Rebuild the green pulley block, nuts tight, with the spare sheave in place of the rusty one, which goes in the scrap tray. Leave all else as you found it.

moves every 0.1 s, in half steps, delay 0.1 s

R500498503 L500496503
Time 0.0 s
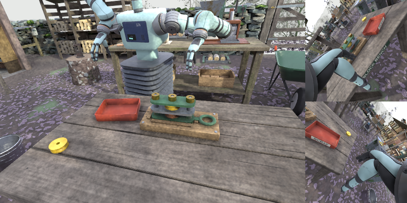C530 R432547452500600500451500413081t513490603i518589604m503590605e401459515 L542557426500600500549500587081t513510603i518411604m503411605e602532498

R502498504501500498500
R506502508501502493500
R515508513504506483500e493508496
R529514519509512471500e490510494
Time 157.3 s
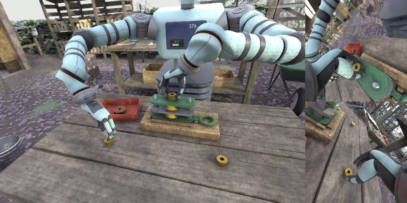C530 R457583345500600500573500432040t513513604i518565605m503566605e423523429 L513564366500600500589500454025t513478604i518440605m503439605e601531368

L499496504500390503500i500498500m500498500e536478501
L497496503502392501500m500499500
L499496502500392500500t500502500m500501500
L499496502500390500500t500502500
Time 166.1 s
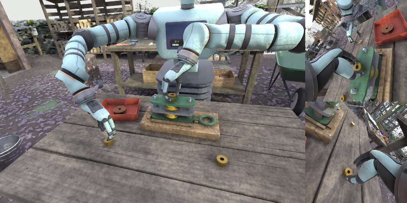C530 R457583345500600500573500432040t513513604i518565605m504566605e423523429 L513564366502600500588499548020t513476604i518442605m503443604e605522367

L503498500502610501500t501478492e502532504
L503498500502610501500t501479492i499517495
L503498500502610501500t501481493i499516495m500506498
L502498501502610501500t500482494i499515496
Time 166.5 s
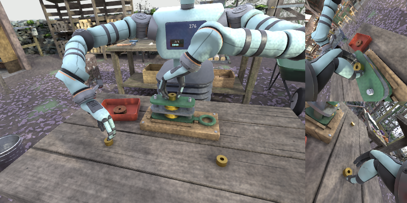C530 R457583345500600500573500432040t513513604i518565605m504566605e423523429 L513564366501600499595498468020t513475604i518442605m503443604e606527368

L502496501503606500500t500484495
L503496503503586500500i499514496m501505498
L503496503502556501500t500488497i499510498m501504499
L503496503500510500500t500496499i500503499m500501500
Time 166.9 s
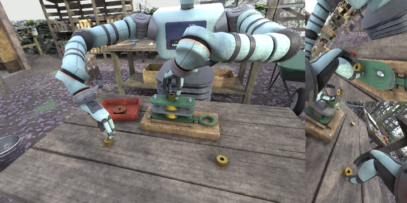C530 R457583345500600500573500432040t513513604i518565605m504566605e423523429 L513564366500600500551500414020t512476604i518443605m503443604e592528368

L503496503498464499500t501500500i500499500m500499500
L503498503498426499500t501500500i500498500m500498500
L503498503499402502500t501501500i500498500m500498500
L502498501499392502500t501501500i500497500m500498500
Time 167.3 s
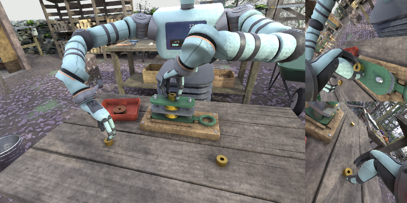C530 R457583345500600500573500432040t513513604i518565605m504566605e423523429 L513564366501600499577499436024t512478604i518441605m503441605e596528368

L502496501500390503500t500502500i500497500m499497500e556484505
L500496503500390503500i500497500
L499496504500390503500t500502500i500499500m500499500
L500496503500392503500t500503500m501501500
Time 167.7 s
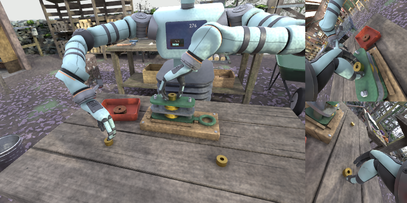C530 R457583345500600500573500432040t513513604i518565605m504566605e424522429 L513564366501600500599499515029t512479604i518437605m502438605e609524368

L499496502500392500500i500501500m501501500
L499496502500390500500t500503500m501500500
L499496502499390502500t500498500i499503500m500502500
L500496500500390500500t501497500i499502500m500500501
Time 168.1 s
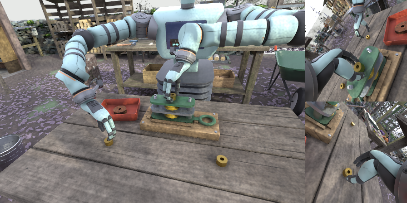C530 R457583345500600500573500432040t513513604i518565605m503566605e424523429 L513564366500600501556499583031t512482604i518438605m503439605e601517367

L500496500498394499500t501489498i499506499m500503500
L502496501498414499500t500497500i500504500m500504500
L502494501498438499500t501495499i500503499m500502499
L503494500498466499500t502486496i500508498m500504498
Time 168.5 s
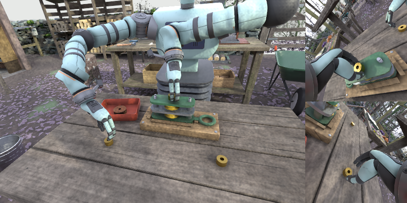C530 R457583345500600500573500432040t513513604i518565605m504566605e424523429 L513564366499600500489500599024t511479604i517442605m503442605e582504369

Lt504476492i500514496m500506498
Lt504475491i500514496
Lt504474491i499515495m501506499
L503498500503504500500i499515495
